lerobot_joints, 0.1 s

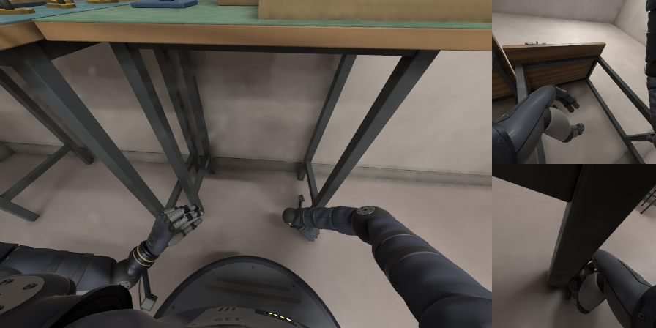R joints 55 14 -124 54 -123 74 4, 476 -262 -4, 25 -9 -96, -32 -95 0, 0, tips 18 34 106, 19 55 108, 6 43 68, -10 41 61, -21 40 55. L joints 39 77 -114 127 -120 -73 151, 316 173 379, 72 -64 -27, -23 16 -96, 30, tips 15 -25 125, 24 -70 125, 6 -69 126, -10 -40 66, -21 -40 59. Torso joints 123. Base. Camera 128 10 833, 67 8 -74, 12 -99 0
{"right_j1.pos": 54.6, "right_j2.pos": 13.8, "right_j3.pos": -123.6, "right_j4.pos": 54.1, "right_j5.pos": -123.3, "right_j6.pos": 73.8, "right_j7.pos": 3.7, "right_grip.pos": 0, "right_thumb_x.pos": 18.0, "right_thumb_y.pos": 34.2, "right_thumb_z.pos": 106.2, "right_index_x.pos": 18.7, "right_index_y.pos": 55.3, "right_index_z.pos": 107.5, "right_middle_x.pos": 6.5, "right_middle_y.pos": 43.3, "right_middle_z.pos": 68.2, "right_ring_x.pos": -9.6, "right_ring_y.pos": 41.1, "right_ring_z.pos": 61.2, "right_little_x.pos": -21.3, "right_little_y.pos": 40.0, "right_little_z.pos": 55.4, "left_j1.pos": 39.5, "left_j2.pos": 77.3, "left_j3.pos": -114.1, "left_j4.pos": 126.7, "left_j5.pos": -119.6, "left_j6.pos": -72.7, "left_j7.pos": 151.4, "left_grip.pos": 31, "left_thumb_x.pos": 15.2, "left_thumb_y.pos": -24.6, "left_thumb_z.pos": 124.5, "left_index_x.pos": 24.1, "left_index_y.pos": -69.5, "left_index_z.pos": 125.2, "left_middle_x.pos": 6.5, "left_middle_y.pos": -69.1, "left_middle_z.pos": 125.7, "left_ring_x.pos": -9.7, "left_ring_y.pos": -40.1, "left_ring_z.pos": 65.9, "left_little_x.pos": -21.1, "left_little_y.pos": -39.5, "left_little_z.pos": 59.0, "t1.pos": 123.3, "forward.pos": 0.0, "left.pos": 0.0, "turn_left.pos": 0.0}

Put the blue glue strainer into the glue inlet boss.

{"right_j1.pos": 54.6, "right_j2.pos": 14.4, "right_j3.pos": -123.8, "right_j4.pos": 56.0, "right_j5.pos": -123.8, "right_j6.pos": 74.3, "right_j7.pos": 5.1, "right_grip.pos": 0, "right_thumb_x.pos": 17.8, "right_thumb_y.pos": 35.3, "right_thumb_z.pos": 105.7, "right_index_x.pos": 18.7, "right_index_y.pos": 52.9, "right_index_z.pos": 106.6, "right_middle_x.pos": 6.4, "right_middle_y.pos": 43.4, "right_middle_z.pos": 68.9, "right_ring_x.pos": -9.7, "right_ring_y.pos": 41.3, "right_ring_z.pos": 61.1, "right_little_x.pos": -21.1, "right_little_y.pos": 40.0, "right_little_z.pos": 55.3, "left_j1.pos": 39.5, "left_j2.pos": 77.3, "left_j3.pos": -114.1, "left_j4.pos": 126.7, "left_j5.pos": -119.6, "left_j6.pos": -72.7, "left_j7.pos": 151.4, "left_grip.pos": 31, "left_thumb_x.pos": 15.3, "left_thumb_y.pos": -24.6, "left_thumb_z.pos": 124.5, "left_index_x.pos": 24.2, "left_index_y.pos": -69.6, "left_index_z.pos": 125.2, "left_middle_x.pos": 6.5, "left_middle_y.pos": -69.1, "left_middle_z.pos": 125.6, "left_ring_x.pos": -9.8, "left_ring_y.pos": -40.1, "left_ring_z.pos": 65.5, "left_little_x.pos": -20.8, "left_little_y.pos": -39.5, "left_little_z.pos": 59.1, "t1.pos": 123.3, "forward.pos": 0.0, "left.pos": 0.0, "turn_left.pos": 0.0}
